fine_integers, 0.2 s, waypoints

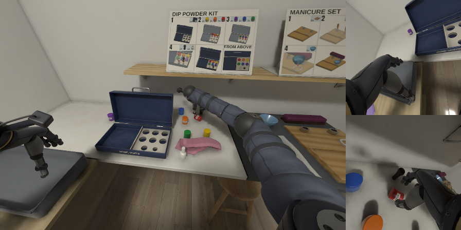R 687 -469 63, 3 -10 -99, 31 -95 11, 53, tips 15 13 125, 24 81 125, 6 81 125, -10 40 66, -21 39 60. L 492 205 194, 0 0 -100, -100 0 0, 96, tips 15 12 123, 21 -106 124, 4 -106 125, -13 -107 122, -28 -104 102. Base. Head -24 34. Camera 131 -36 500, 76 -33 -56, -40 -91 0
68735,-46910,6345,29964,4752,269,5337,1537,1268,12474,2373,8092,12549,621,8118,12535,-964,4034,6610,-2085,3863,5991,49170,20462,19427,22216,-22207,5,9600,1512,1201,12308,2106,-10568,12423,401,-10621,12529,-1250,-10689,12154,-2811,-10440,10220,0,0,0,-4153,5929

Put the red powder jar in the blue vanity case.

68780,-46852,4416,29972,4736,278,5159,1535,1375,12476,2368,8053,12550,615,8053,12533,-969,4032,6619,-2060,3866,5998,49171,20455,19394,22216,-22208,0,9600,1512,1201,12308,2106,-10567,12423,401,-10621,12529,-1250,-10689,12154,-2811,-10439,10220,-1,0,0,-4137,5922
